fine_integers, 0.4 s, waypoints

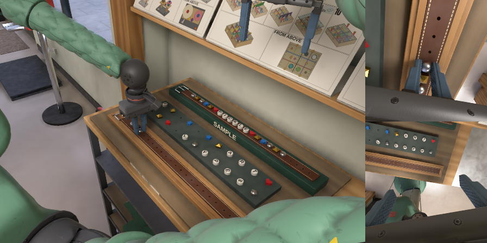R 508 -389 460, 0 0 -100, 0 -100 0, 110. L 575 4 47, 0 0 -100, -92 40 0, 17. Camera -80 -501 683, 71 37 -59, 47 -88 1
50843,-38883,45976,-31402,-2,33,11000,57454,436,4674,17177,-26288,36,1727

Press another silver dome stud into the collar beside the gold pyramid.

50961,-38944,45946,-31410,1,21,11000,57559,508,4689,17185,-26280,15,3327
